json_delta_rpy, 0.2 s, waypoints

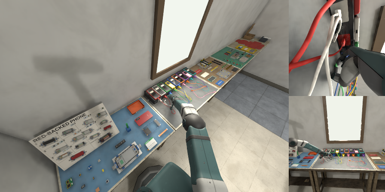R 636 553 0, 62 -4 -79, 13 99 5, 1, tips 17 35 105, 19 58 107, 6 44 68. Base. Head 52 50. Camera -14 233 826, 40 51 -77, 79 -62 0

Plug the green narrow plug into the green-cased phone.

{"arm": {"position": {"x": 0.0, "y": 0.2, "z": -1.2}, "grip": 0.00, "thumb": {"thumb_x": 2.2, "thumb_y": 6.6, "thumb_z": -3.2}, "index": {"index_x": 1.3, "index_y": -9.0, "index_z": -3.1}, "middle": {"middle_x": 0.0, "middle_y": 0.0, "middle_z": -3.0}}, "base": {"forward": -0.1, "left": 0.0, "turn_left": 0.0}}
